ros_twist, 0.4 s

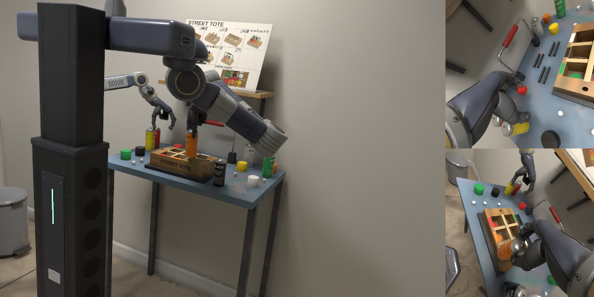R 374 -83 184, 0 -1 -100, 76 65 -1, 37, tips 15 20 124, 24 72 125, 6 72 125, -10 41 57, -22 42 51. L 549 177 141, 0 -1 -100, -78 63 0, 60, tips 15 -9 124, 24 -84 125, 7 -84 125, -10 -40 66, -22 -39 60. Base. Camera -727 -706 460, 88 39 -25, 43 -90 11

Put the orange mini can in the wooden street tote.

right_twist: {linear: {x: 0.076, y: 0.143, z: -0.021}, angular: {x: 0.00, y: 0.00, z: 0.00}}
right_gripper: {position: 0.023}
right_thumb: {thumb_x: 0.000, thumb_y: 0.000, thumb_z: 0.000}
right_index: {index_x: 0.000, index_y: 0.000, index_z: 0.000}
right_middle: {middle_x: 0.000, middle_y: 0.000, middle_z: 0.000}
right_ring: {ring_x: 0.000, ring_y: 0.000, ring_z: 0.000}
right_little: {little_x: 0.000, little_y: 0.000, little_z: 0.000}
left_twist: {linear: {x: 0.003, y: 0.010, z: -0.010}, angular: {x: 0.00, y: 0.00, z: -0.02}}
left_gripper: {position: 0.060}
left_thumb: {thumb_x: 0.000, thumb_y: 0.000, thumb_z: 0.000}
left_index: {index_x: 0.000, index_y: 0.000, index_z: 0.000}
left_middle: {middle_x: 0.000, middle_y: 0.000, middle_z: 0.000}
left_ring: {ring_x: 0.000, ring_y: 0.000, ring_z: 0.000}
left_little: {little_x: 0.000, little_y: 0.000, little_z: 0.000}
cmd_vel: {linear: {x: 0.000, y: 0.000}, angular: {z: 0.000}}
